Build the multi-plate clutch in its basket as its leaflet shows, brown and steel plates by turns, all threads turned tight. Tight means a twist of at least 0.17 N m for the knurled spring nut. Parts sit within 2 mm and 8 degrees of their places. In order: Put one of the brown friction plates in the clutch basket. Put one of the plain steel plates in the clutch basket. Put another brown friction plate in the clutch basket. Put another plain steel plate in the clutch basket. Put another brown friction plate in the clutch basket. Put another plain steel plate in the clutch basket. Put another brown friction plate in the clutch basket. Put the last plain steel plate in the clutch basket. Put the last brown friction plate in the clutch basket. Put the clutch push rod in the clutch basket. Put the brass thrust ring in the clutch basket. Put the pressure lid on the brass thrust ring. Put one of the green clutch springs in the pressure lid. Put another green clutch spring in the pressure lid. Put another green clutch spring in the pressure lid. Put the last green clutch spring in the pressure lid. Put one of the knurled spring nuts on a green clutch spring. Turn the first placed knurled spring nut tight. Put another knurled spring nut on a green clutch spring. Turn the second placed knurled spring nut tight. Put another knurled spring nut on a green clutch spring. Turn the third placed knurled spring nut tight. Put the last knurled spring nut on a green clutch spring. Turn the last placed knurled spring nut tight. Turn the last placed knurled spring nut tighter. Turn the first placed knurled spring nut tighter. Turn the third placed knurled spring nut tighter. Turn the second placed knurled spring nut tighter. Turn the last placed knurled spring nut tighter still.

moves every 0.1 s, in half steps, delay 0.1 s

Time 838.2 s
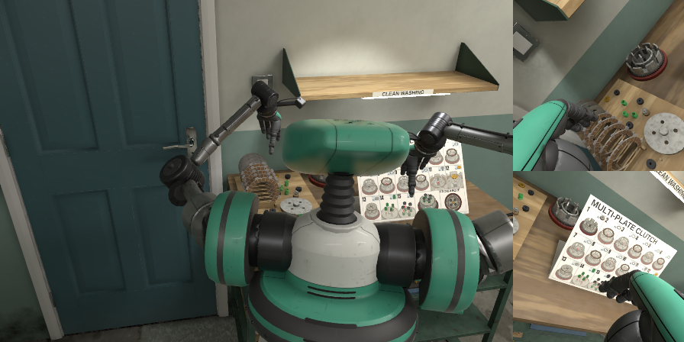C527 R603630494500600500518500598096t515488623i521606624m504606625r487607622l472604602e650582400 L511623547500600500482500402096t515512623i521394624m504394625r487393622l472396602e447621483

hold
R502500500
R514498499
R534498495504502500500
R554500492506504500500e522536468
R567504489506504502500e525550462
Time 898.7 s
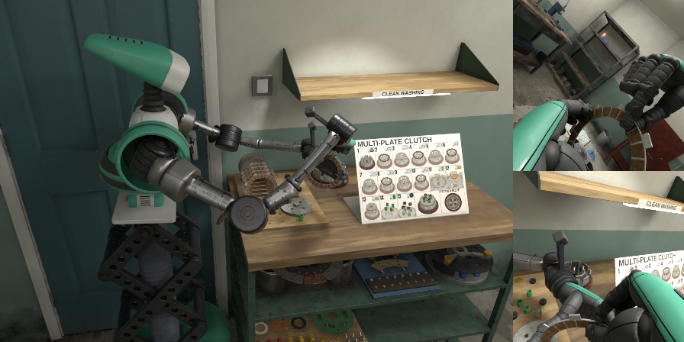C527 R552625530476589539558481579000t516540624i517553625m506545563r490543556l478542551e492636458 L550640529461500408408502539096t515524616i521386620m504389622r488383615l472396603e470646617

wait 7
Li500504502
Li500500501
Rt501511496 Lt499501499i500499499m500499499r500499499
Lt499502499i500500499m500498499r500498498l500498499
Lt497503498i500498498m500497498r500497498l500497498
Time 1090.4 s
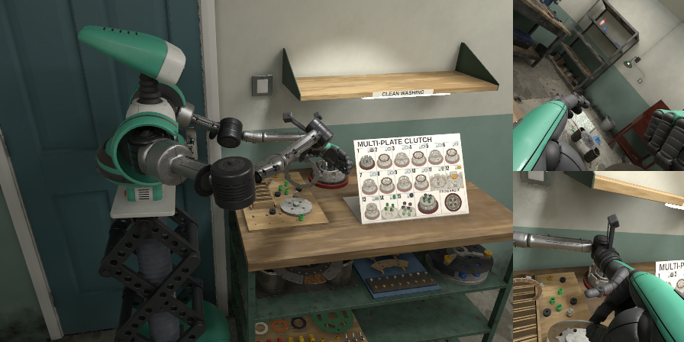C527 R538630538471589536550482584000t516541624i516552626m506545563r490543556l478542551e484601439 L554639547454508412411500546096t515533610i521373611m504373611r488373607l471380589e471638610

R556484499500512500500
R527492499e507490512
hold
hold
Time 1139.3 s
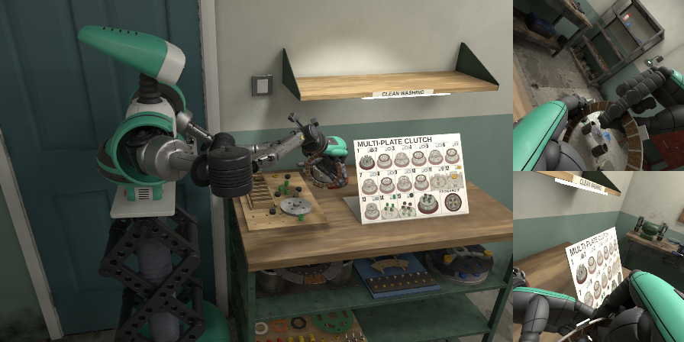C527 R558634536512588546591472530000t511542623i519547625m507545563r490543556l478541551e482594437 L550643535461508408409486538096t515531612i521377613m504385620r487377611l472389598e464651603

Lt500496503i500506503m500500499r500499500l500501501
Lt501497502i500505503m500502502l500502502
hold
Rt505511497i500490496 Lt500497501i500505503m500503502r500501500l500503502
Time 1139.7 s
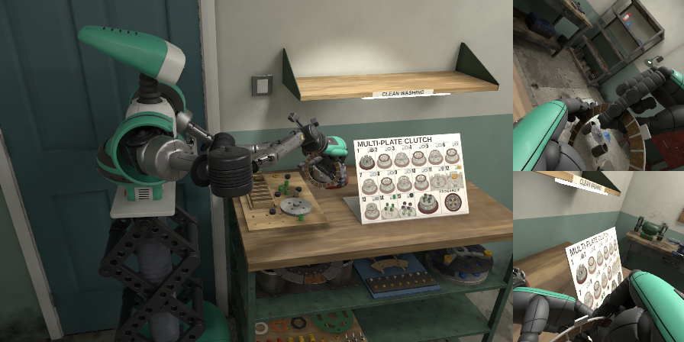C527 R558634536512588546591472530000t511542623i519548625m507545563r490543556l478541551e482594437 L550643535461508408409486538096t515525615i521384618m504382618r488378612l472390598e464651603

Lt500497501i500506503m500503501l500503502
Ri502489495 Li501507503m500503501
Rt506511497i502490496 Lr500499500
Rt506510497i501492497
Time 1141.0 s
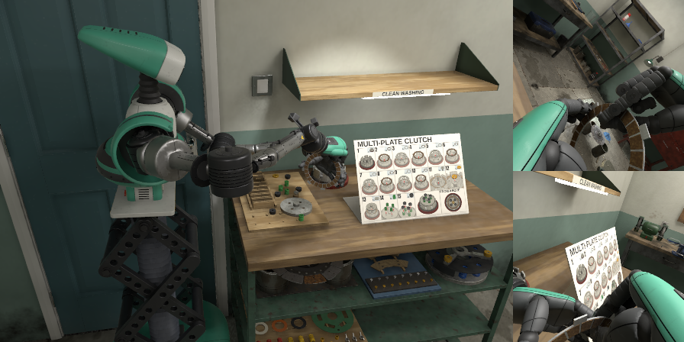C527 R558634536512588546591472530000t510542624i517549625m507545563r490543556l478541551e482594437 L550643535461508408409486538096t515522617i521384619m504387620r488380614l472394601e464651603

Ri502491496
Lt499498501i500509503r500501500
hold
Lt500496502i500509504m500502502l500501501
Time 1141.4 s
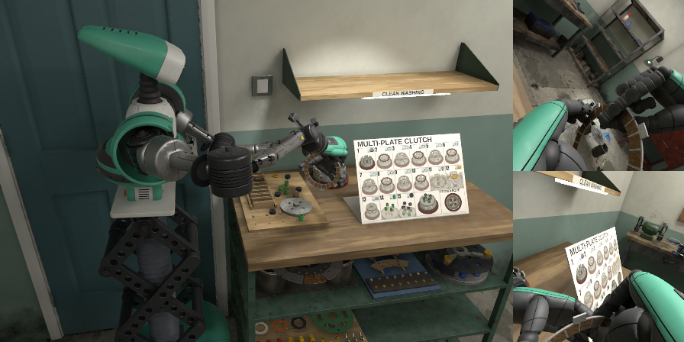C527 R558634536512588546591472530000t510542624i518548625m507545563r490543556l478541551e482594437 L550643535461508408409486538096t515522617i521386620m504387620r488381614l472394601e464651603

Ri501491496 Li500507503r500499500
Ri501490496
Rt506510497 Lt501494503i500506503m500503501
Lt501495502i500503501r500501500l500502501
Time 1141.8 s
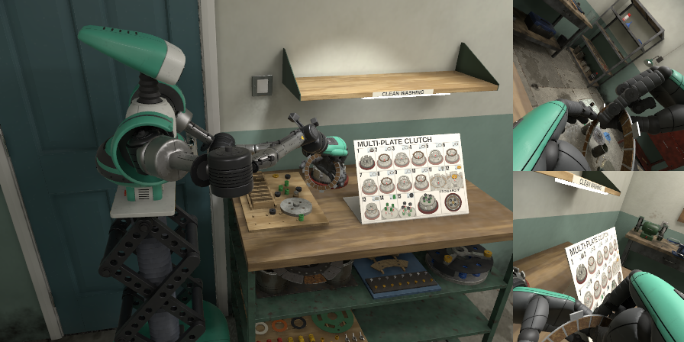C527 R558634536512588546591472530000t510542624i519548625m507545563r490543556l478541551e482594437 L550643535461508408409486538096t514519619i521393623m504388622r488380614l472394602e464651603

Rt506511497 Lt501494502i500504501
Ri501489496 L500498500i500503501m500502501l500502501
Rt506513496i501487495 Lt501499501i500499500m500500501r500499500l500499500
L500498500t501508498i500490495m500492496r500496497l499491494
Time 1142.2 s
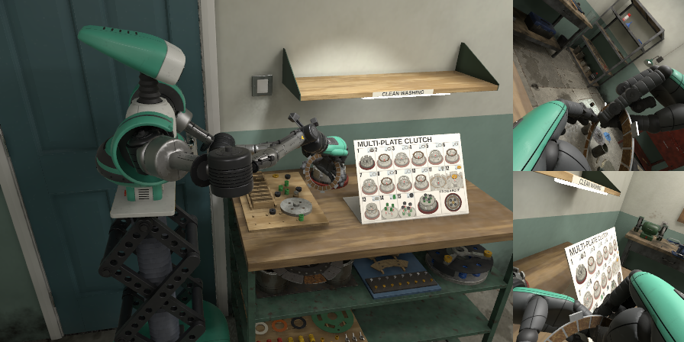C527 R558634536512588545591472530000t510542624i519549625m507545563r490543556l478541551e482594437 L550643535461508408408486538096t514514620i521396624m504391623r488381614l472397603e464651603

Lt503516493i500485492m500487492r500492494l499483487
Lt502517489i500484489m500485489r500492494
Lt499510492i501486489m500489492l500492493
Lt499504496i501488490l499496495
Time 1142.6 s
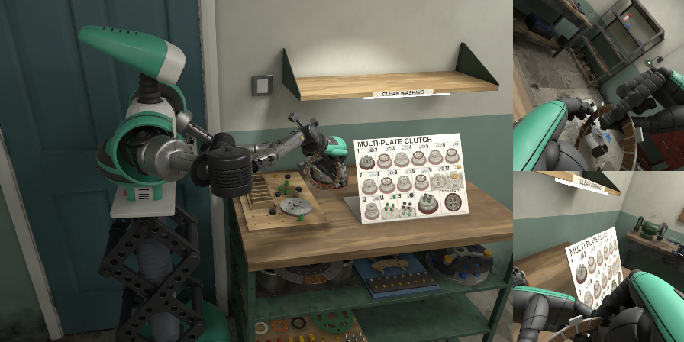C527 R558634536512588545591472530000t511541624i521546624m507545563r490543556l478541551e482594437 L550643535461508408408486538096t516529615i520381616m504379616r488374608l471383593e464651603

Lt499503497i501493494l499496495
Li500499500
Li500503503l500499499
hold
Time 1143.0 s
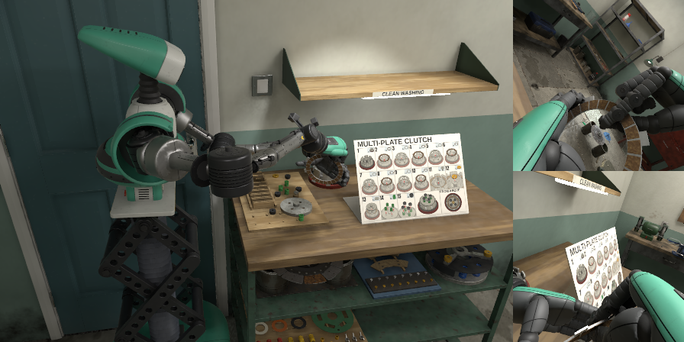C527 R558634536512588546591472530000t510542624i521545624m507545563r490543556l478541551e482594437 L550643535461508408409486538096t515534609i521370607m504373611r488372607l470378587e464651603

Rt507514496
Ll500499500
Ri499490495
L499500502
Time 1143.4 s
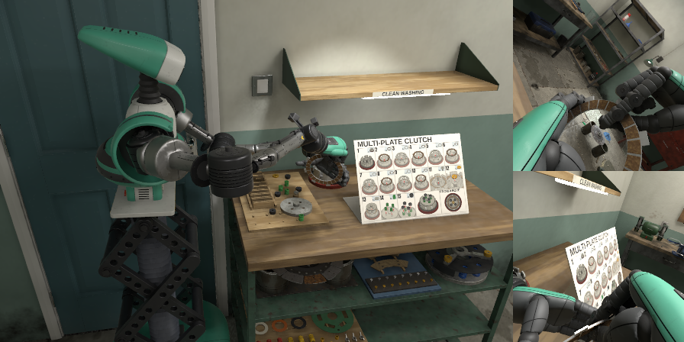C527 R558634536512588546591472530000t510542624i521545624m507545563r490543556l478541551e482594437 L550643535461508408409486538096t515534609i521373610m504373611r488372607l470378587e464651603

Rt508514495 L504498509
Rt509515495i501492496 L508496523
Rt510514496i501494498 L513496535
Rt507513496 L517496542
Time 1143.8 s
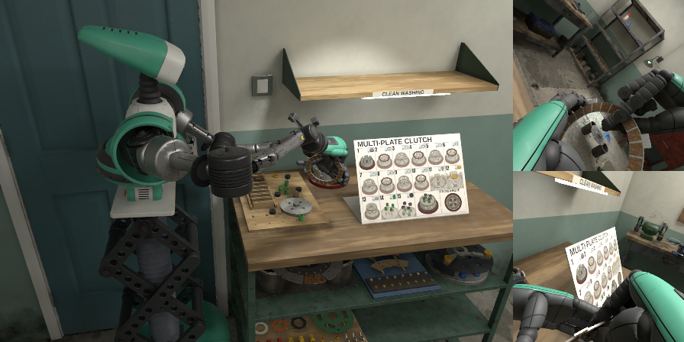C527 R558634536512588546591472530000t509541624i518545623m507545563r490543556l478541551e482594437 L551643537461508408409486538096t515534609i521373610m504373611r488372607l471379588e464650604

Ri501491496 L518496540
L514496531
L507498519
hold
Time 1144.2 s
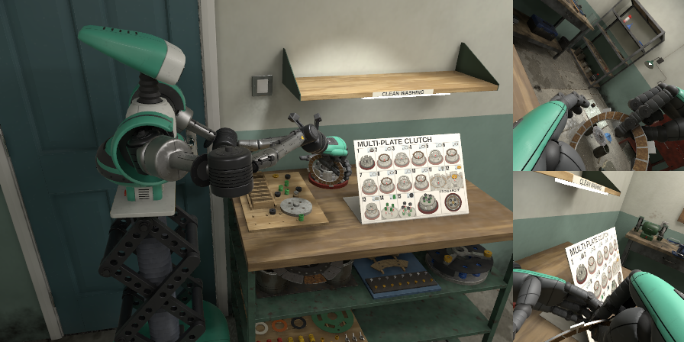C527 R558634536512588546591472530000t509543624i518546624m507545563r490543556l478541551e482594437 L554642545461508408409486538096t515534609i521373610m504373611r488372607l471379588e467647606

Rt508513496
hold
Ri502490496
hold
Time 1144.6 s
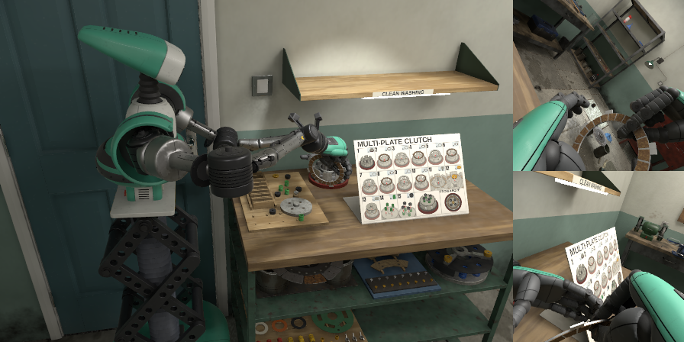C527 R558634536512588546591472530000t509543624i517546624m507545563r490543556l478541551e482594437 L554642546461508408409486538096t515534609i521373610m504373611r488372607l471379588e467646606

hold
R506522493500492500500i500490495 L505498512
R513544485499480502500 L510498524
R519566478499472502500 L513498528
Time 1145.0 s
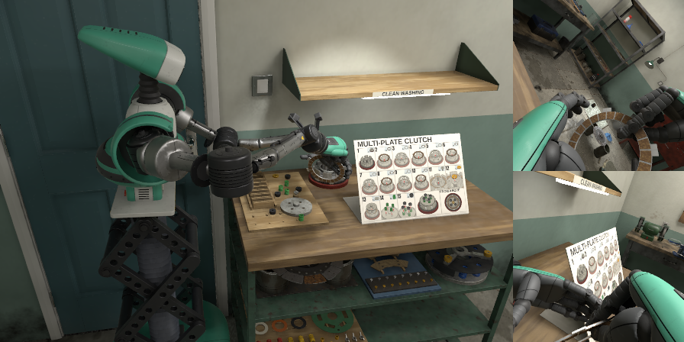C527 R558635536511588546591472532000t510543624i520545624m507545563r490543556l478541551e482595437 L555642547461508408409486538096t515534609i521373610m504373611r488372607l471379588e467646606

R522576475500468500500 L510496524
R524586473500464500500e507572506 L506496516
R524586473502464499500
R516580481502472499500
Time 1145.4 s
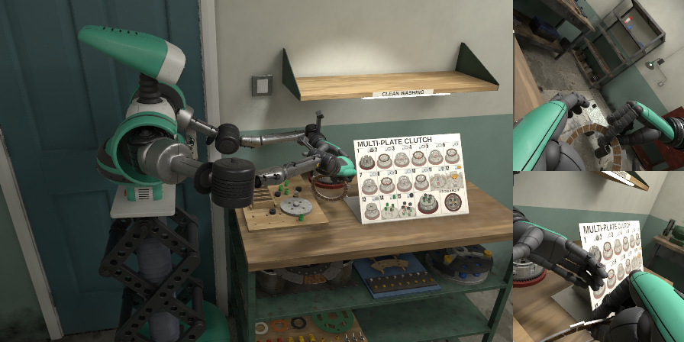C527 R562650531500589546582473551000t510544624i520545624m507545563r490543556l478541551e484604438 L557642552461508408409486538096t515534609i521373610m504373611r488372607l471379588e469643607

R507566490501484498500
R501556496
R498552499500498500500
R499544502
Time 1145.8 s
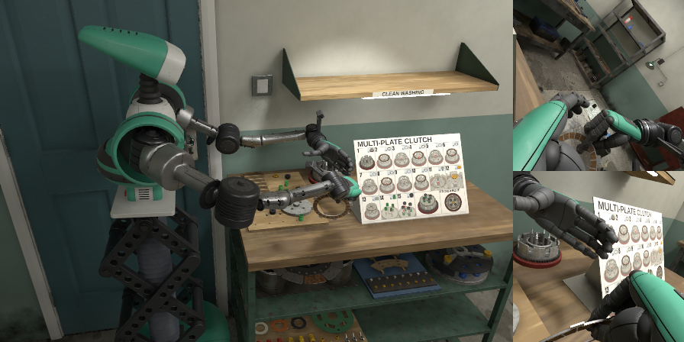C527 R565666528494588546574473562000t510544624i520545624m507545563r490543556l478541551e485616441 L557642552461508408409486538096t515534609i521373610m504373611r488372607l471379588e469643607

R499534504
R501522504
R500512506
R499506504
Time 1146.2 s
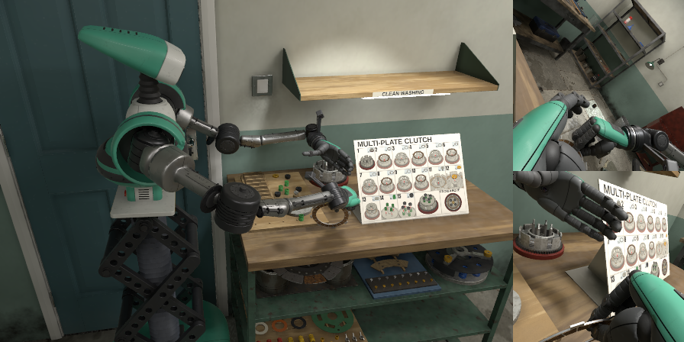C527 R565673529494588547574473562000t510544624i520545624m507545563r490543556l478541551e485621443 L557642552461508408409486538096t515534609i521373610m504373611r488372607l471379588e469643607

L500500500
hold
hold
hold
hold
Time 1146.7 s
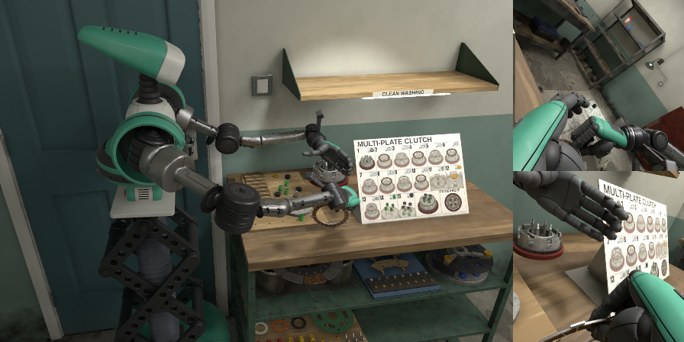C527 R565673529494588547574472561000t510544624i520545624m507545562r490543556l478541551e485621443 L557642552461508408409486538096t515534609i521373610m504373611r488372607l471379588e469643607

hold
L501502502
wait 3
Rt504507498i499494497
Rt501501500i500499500
Rt500499500i500501500
Rt501499500
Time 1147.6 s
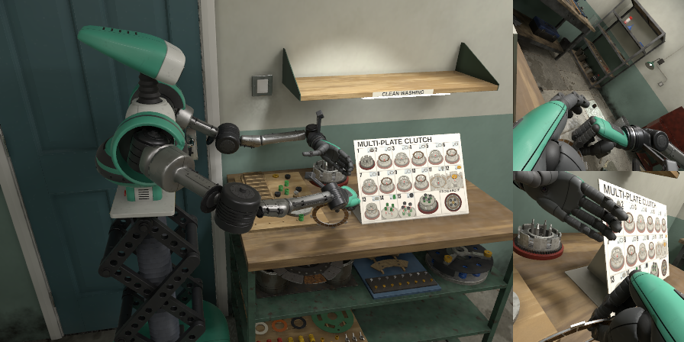C527 R565673529494588547574472561000t509543624i519547624m507545562r490543556l478541551e485621443 L557642552461508408409486538096t515534609i521373610m504373611r488372607l471379588e469643607

Rt501498500i500501499
Rt502499500i501505501
Rt504493500i500515502m500500502r500499502l500499501
Rt506487500i498523500m500500505r500499504l500499503
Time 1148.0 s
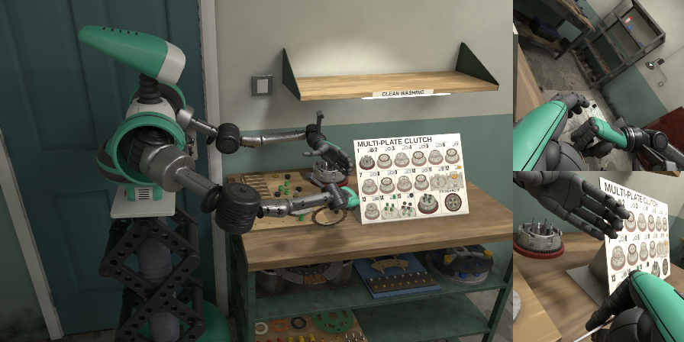C527 R565674529494588547574473562000t508540624i520545624m507545563r490543556l478541551e485621443 L557642552461508408409486538096t515534609i521373610m504373611r488372607l471379588e469643607

Rt505489500i498517500m500500506r501497505l501497504
Rt503494500i497508500m500500506r500499506l501499505
Ri497501501m500499505r500500504
Rm500499504r500500504l500500502
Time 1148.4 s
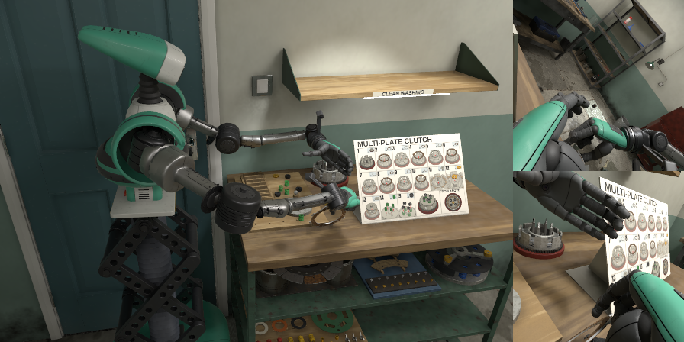C527 R565674529494588547574473562012t514528624i518566625m507545569r490540562l478539555e485621443 L557642552461508408409486538096t515534609i521373610m504373611r488372607l471379588e469643607

Rr500500502l500500502
R499500502500498500500m499500502r500500502
R499500504500496500500r500500501l501500502
R499498510500494500500m500500501
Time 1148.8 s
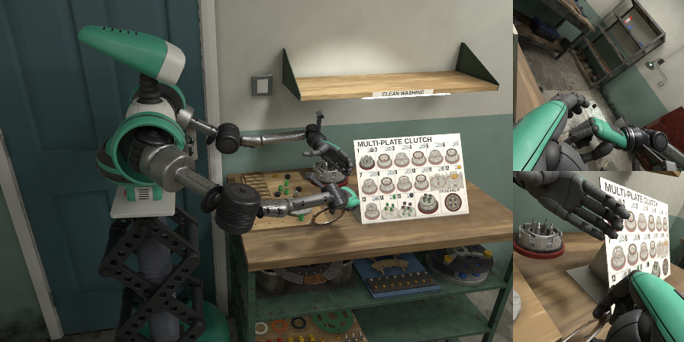C527 R565674529494588546574473562011t515528624i515565625m506544573r490541565l478539558e485621443 L557642552461508408409486538096t515534609i521373610m504373611r488372607l471379588e469643607

R500498515500490500500
R499498518500488500500e511502520
R499498518500486500500e513502522
R501496519500486500500
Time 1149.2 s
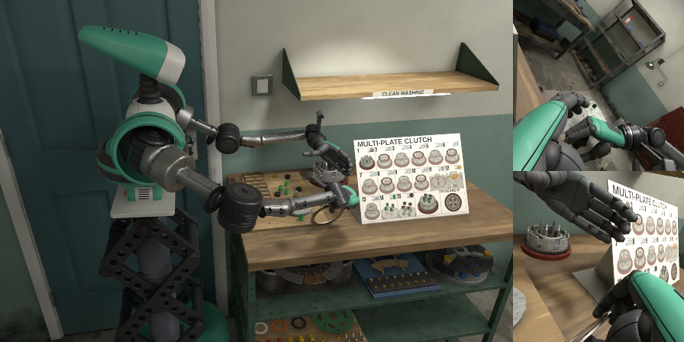C527 R565674532490588546569473567011t515528624i515565625m506544574r490540566l479539559e487622446 L557642552461508408409486538096t515534609i521373610m504373611r488372607l471379588e469643607

R500500521500488500500
R501498519500488500500
R499498518500486500500
R499498518500486500500
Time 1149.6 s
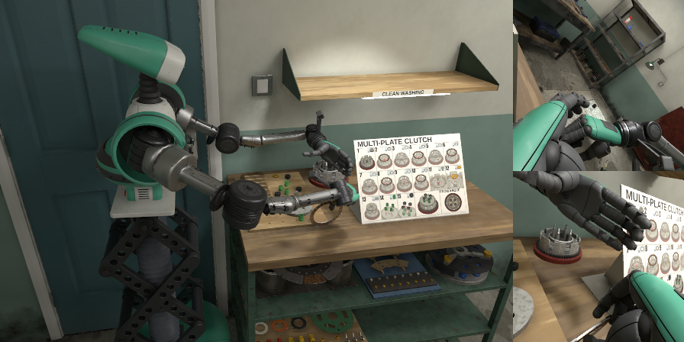C527 R565674536486588545563473573011t515528624i515565625m506544574r490540566l479539559e489623451 L557642552461508408409486538096t515534609i521373610m504373611r488372607l471379588e469643607

R500498516500488500500
R500498515500492500500
R499498510500494500500
hold
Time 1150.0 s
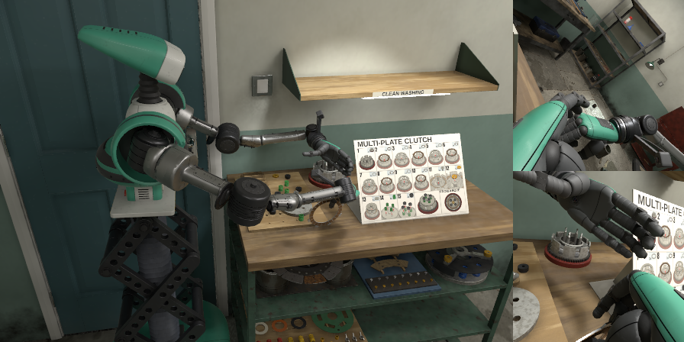C527 R565673539482588544556473578011t515528624i515565625m506544574r490540566l479539559e491624456 L557642552461508408409486538096t515534609i521373610m504373611r488372607l471379588e469643607

hold
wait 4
R501500498
hold
hold
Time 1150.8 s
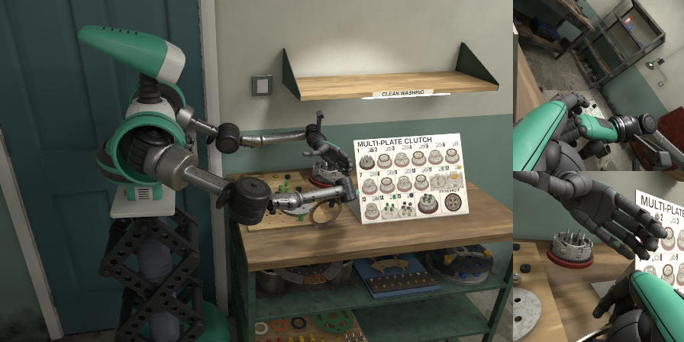C527 R565673540482588543555473579011t515528624i515565625m506544574r490540566l479539559e492624457 L557642552461508408409486538096t515534609i521373610m504373611r488372607l471379588e469642607

hold
R498500501495496496500
R495500503491490493500
R493498504488486490500
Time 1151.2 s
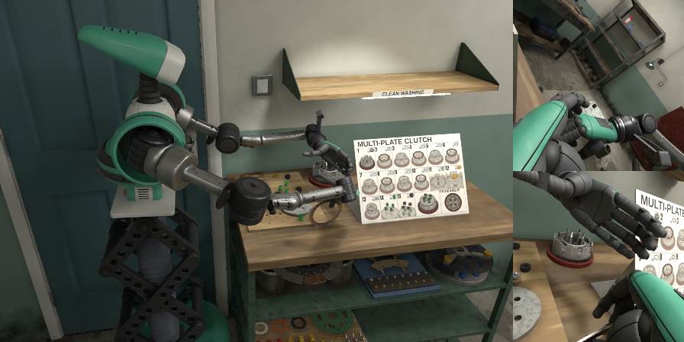C527 R565674540482589542554473580011t515528624i515565625m506544574r490540566l479539559e492624457 L557642552461508408409486538096t515534609i521373610m504373611r488372607l471379588e469643607

R493498504484484489500
R491498504482482489500
R491498502480480488500
R491498504480480488500
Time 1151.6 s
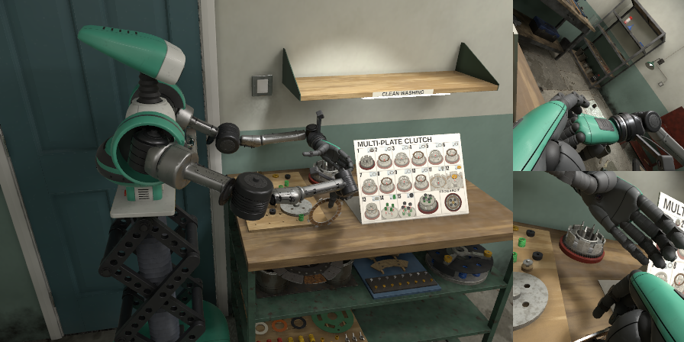C527 R563674540485594531543478588011t515528624i515565625m506544574r490540566l479539559e493622459 L557642552461508408409486538096t515534609i521373610m504373611r488372607l471379588e469642607

R491498504482482489500
R489498503482482489500
R491498504482482489500e509476511
R489500503482480489500
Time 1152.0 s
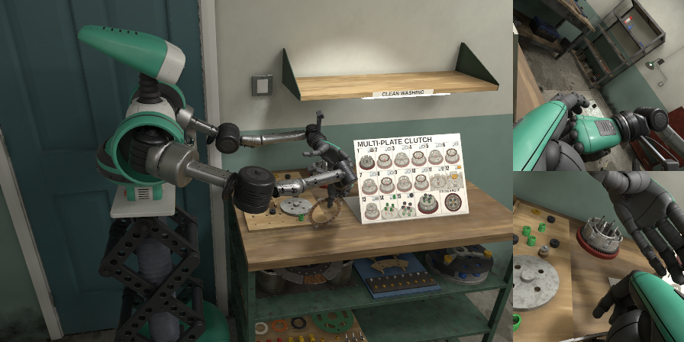C527 R561674540489598516529488595011t515528624i515565625m506544574r490540566l479539559e495618462 L557642552461508408409486538096t515534609i521373610m504373611r488372607l471379588e469643607

R489498503482480489500
R489498503482482489500
R491496502484484489500
R492492500490488493500
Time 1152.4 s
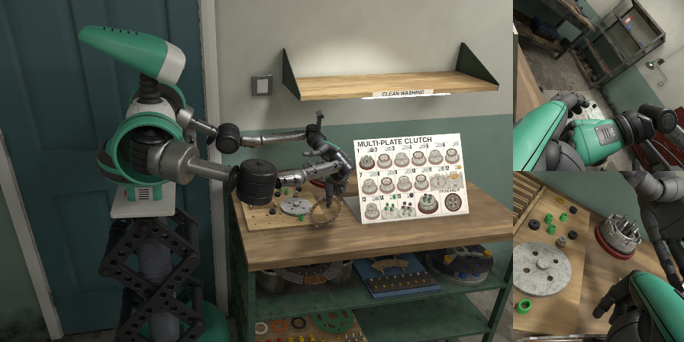C527 R559674540496600502515499599011t515528624i515565625m506544574r490540566l479539559e496614464 L557642552461508408409486538096t515534609i521373610m504373611r488372607l471379588e469643607

R494488498495494496500
R495486496
R495484496
R497484497500500500500
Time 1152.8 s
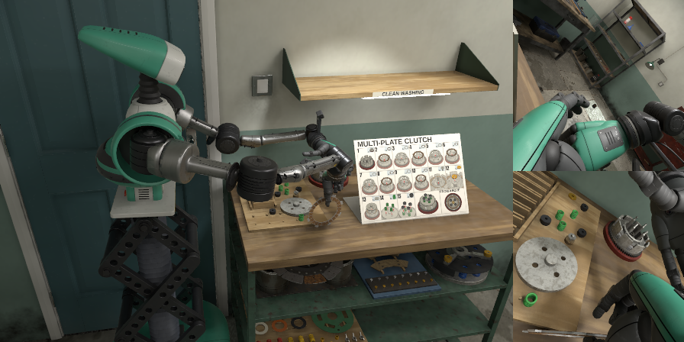C527 R558672540500600497510503599011t515528624i515565625m506544574r490540566l479539559e497612464 L557642552461508408409486538096t515534609i521373610m504373611r488372607l471379588e469643607

R497484497
R496486499
R496490499
R498494499
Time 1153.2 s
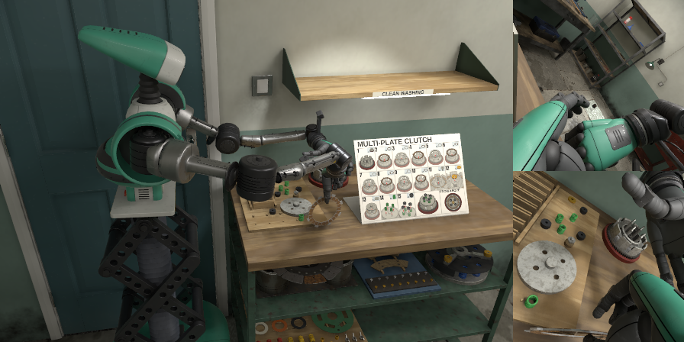C527 R557669539500600497510503599011t515528624i515565625m506544574r490540566l479539559e496611462 L557642552461508408409486538096t515534609i521373610m504373611r488372607l471379588e469643607

hold
hold
hold
R501498498503502503500t500504500i500495500
R501498496506504508500
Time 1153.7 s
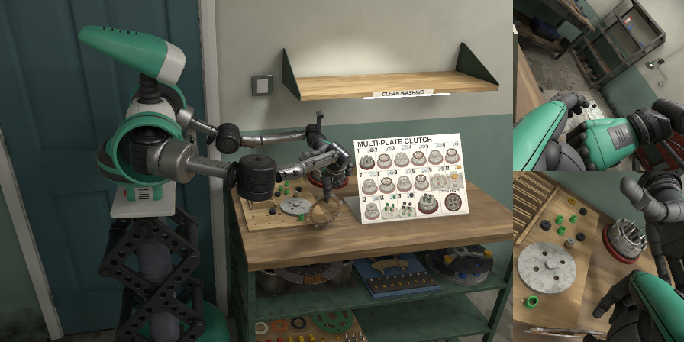C527 R557668539500600497510503599011t515528624i515565625m506544574r490540566l479539559e496611462 L557642552461508408409486538096t515534609i521373610m504373611r488372607l471379588e469643607

R504500495510508515500t500504500
R504500495514508518500t500501500i500497499
R504498495516510519500t501505499i501493498m500500499r500500499l500500499
R502498494516510519500t500499500i500499500m499500500r500499500l500500501
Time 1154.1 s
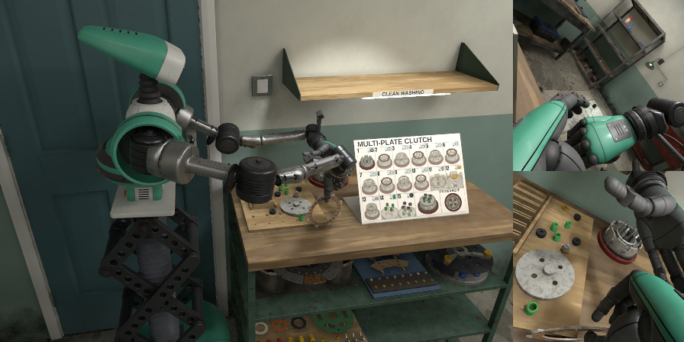C527 R557668539491599504514497599005t515532624i516560625m506544574r490540566l479539559e496613462 L557642552461508408409486538096t515534609i521373610m504373611r488372607l471379588e469643607

R504498493517510519500t500503499i500497499m500500499r500500499l500500499
R504500493516510519500t501507498i501494498m500500497r500500497l500500498
R504500495514510518500t500499500i500501500m500500501r500500501l501500500
R501498496512508516500t500502500i500499500m500500501r500500501l501500500
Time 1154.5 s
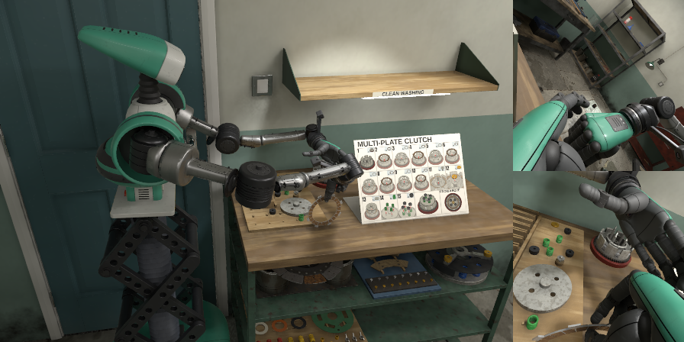C527 R558668538479597515521489597000t515535623i516556624m506544573r490540565l479539559e496617463 L557642552461508408409486538096t515534609i521373610m504373611r488372607l471379588e469643607

R501498496509504511500t501506499i501495499m500500498r500501498l500501498
R501500498505502505500t501509497i501492497r500500497l500500497
Rt500496502i499507502m500500502r500500502l500500502
Rt499494502i498509502m500500502r500500502l500500502
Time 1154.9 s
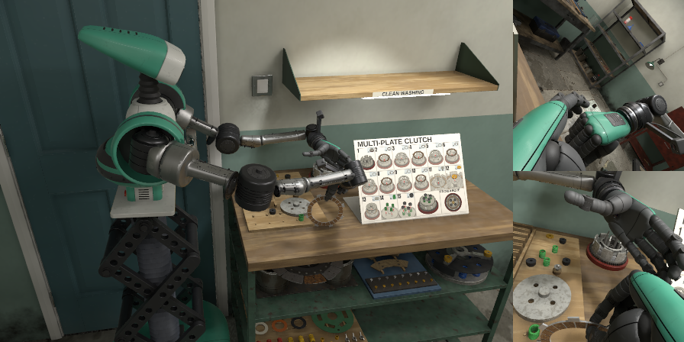C527 R558667537471593524527484595000t516539623i517553624m506544571r490541563l479539557e496619464 L557642552461508408409486538096t515534609i521373610m504373611r488372607l471379588e469643607

Rt499494502i498509502m500500502r500500502l500500502
Rt500498500i500502500m500500501r500500501l500500501
Ri500499500
Rt500501500
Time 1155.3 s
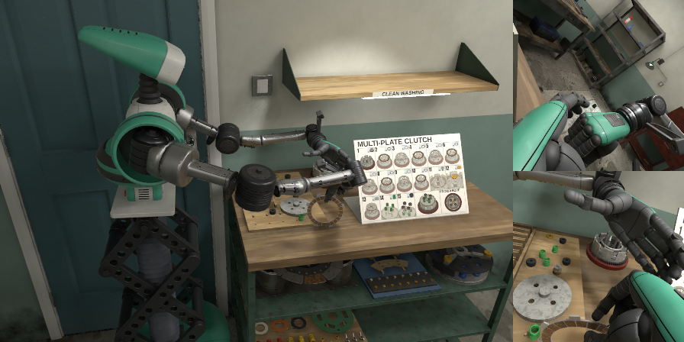C527 R558667537471593524527484595004t515533624i516561625m506544574r490540566l479539559e496619464 L557642552461508408409486538096t515534609i521373610m504373611r488372607l471379588e469643607

hold
Rt500503500i500497500
Rt500506500i501495500
Ri501494500
Rt500505500i501494500
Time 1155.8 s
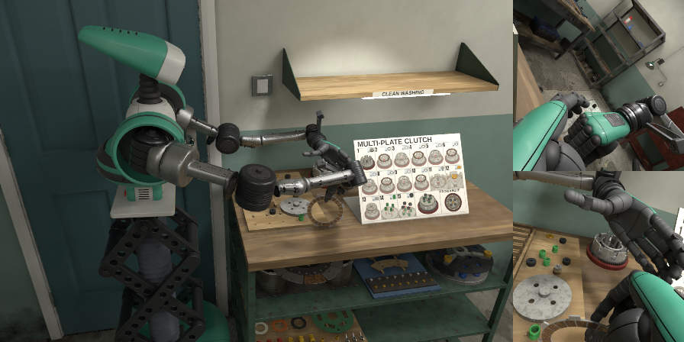C527 R558667537471593524527484595000t515537625i516557626m506544574r490540566l479539560e496619464 L557642552461508408409486538096t515534609i521373610m504373611r488372607l471379588e469643607

hold
Rt501506498i501494498m500500499r500500499l500500499
Rt501510496i502490495m500500497r500500497l501500497
Rt501513495i502488495
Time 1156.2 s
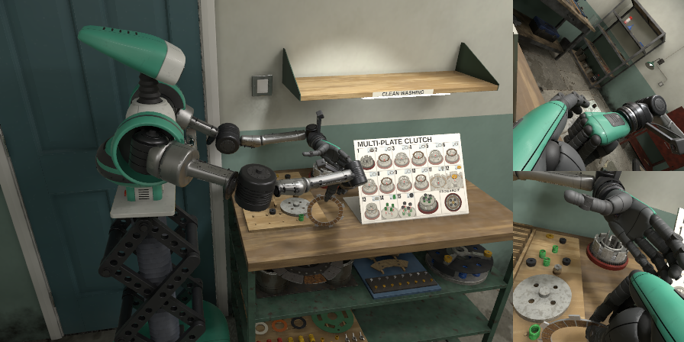C527 R558667537471593524527484595000t515540625i517554626m506544574r490540566l478539559e496619464 L557642552461508408409486538096t515534609i521373610m504373611r488372607l471379588e469643607

Rm500500497r500500497l501501497
R498498499m500500497r500500497
R499494498i502487495m500500497r500500497l500500498
R498488491500502500500m500500497r500500497l500500498
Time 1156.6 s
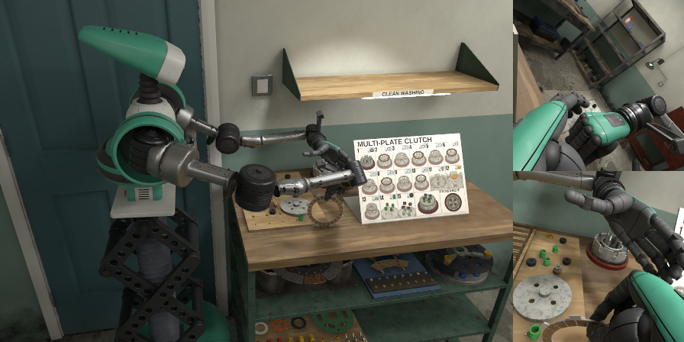C527 R558667537471593524527484595000t515541624i517554626m506544569r490540561l479540555e496619464 L557642552461508408409486538096t515534609i521373610m504373611r488372607l471379588e469643607

R498482479500506500500e493486471
R493480465502508501500m500500497r500501497l500501498e486484454
R490476454504512499500
R487474449504516499500m500500497l500501498
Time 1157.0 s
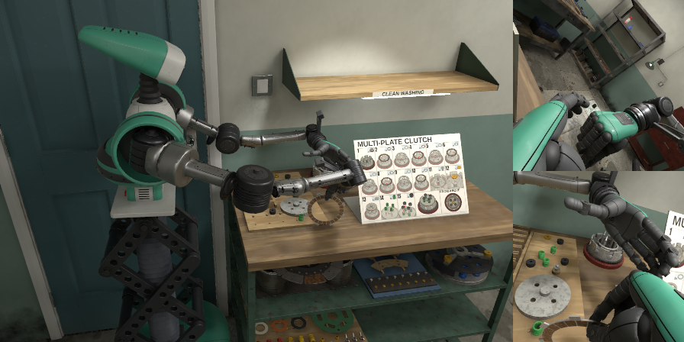C527 R557664532472592526531483594000t515541624i517554626m506544566r491541558l479540553e494617458 L557642552461508408409486538096t515534609i521373610m504373611r488372607l471379588e469643607

R485460458502518501500t502512496r499501498
R480442474502518501500 L499498498
R478426490504516499500m500501499r499501499l500501499 L497498495496500499500
R476420497504518499500 L496498491491500495500
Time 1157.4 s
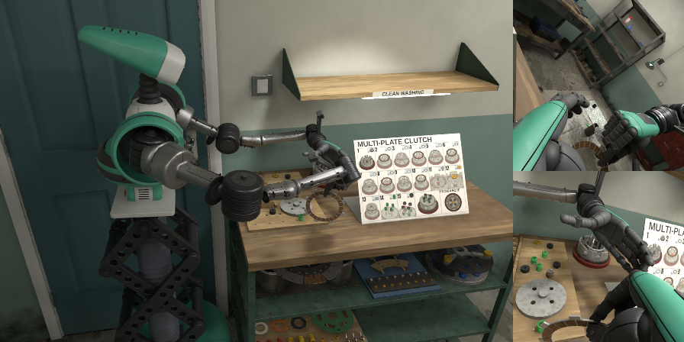C527 R554656525475592530541482589000t515541624i517554626m506544564r490542556l478541551e488613445 L557642552461508408409486538096t515534609i521373610m504373611r488372607l471379588e469643607

R477416502504518499500e475462462 L493498479484502489500
R479418502504518501500 L492498471481504486500
R488430513502516501500 L492498475484502489500
R499446525502512501500 L497498487491500493500
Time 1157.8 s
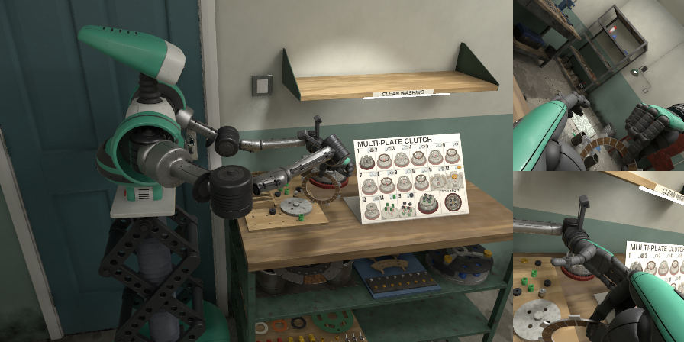C527 R549637525481591537554479582000t515541624i517554626m506545563r490542556l478542551e482606437 L556641547459501409409497541096t515534609i521373610m504373611r488372607l471379588e469644604

R513458541502508499500
R522468550502508501500
R519478543500506500500
R514484531501504498500
